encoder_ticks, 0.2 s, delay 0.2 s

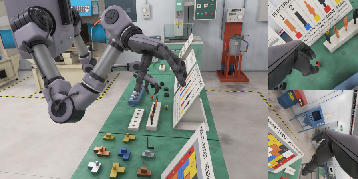R joints 25 32 122 -7 -104 -2, 483 -506 468, 2 -57 -82, 96 -23 19, 96, tips 15 -12 123, 26 105 124, 5 106 125, -16 106 122, -40 102 103. L joints 3 22 87 33 -55 -20, 495 389 61, 0 0 -100, -97 26 0, 31, tips 15 -24 124, 22 -69 125, 5 -70 125, -11 -40 66, -27 -38 59. Torso joints 638. Base. Camera 444 -1020 666, -5 93 -38, 100 3 -6
2334,2412,3436,1972,867,2031,96,15,-12,123,26,105,124,5,106,125,-16,106,122,-40,102,103,2087,2297,3037,2429,1422,1825,31,15,-24,124,22,-69,125,5,-70,125,-11,-40,66,-27,-38,59,638,0,0,2048

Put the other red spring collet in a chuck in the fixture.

2334,2412,3436,1972,867,2031,96,15,-12,123,26,105,124,5,106,125,-16,106,122,-40,102,103,2097,2285,3001,2423,1439,1805,25,15,-28,124,22,-65,125,5,-65,125,-11,-40,66,-27,-38,59,638,0,0,2048
